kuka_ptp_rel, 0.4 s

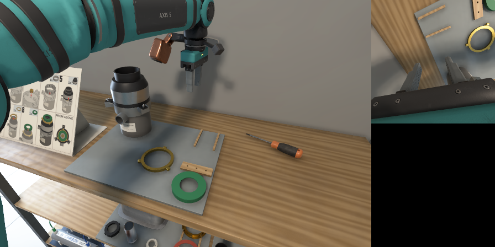R joints 15 12 79 0 90 -94, 754 -182 208, 0 1 -100, -98 20 0, 52. Base. Camera 146 -328 461, 80 23 -55, 28 -96 0

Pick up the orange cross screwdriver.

PTP_REL {A1 6.69, A2 2.38, A3 0.01, A4 0.43, A5 -2.17, A6 -3.44}
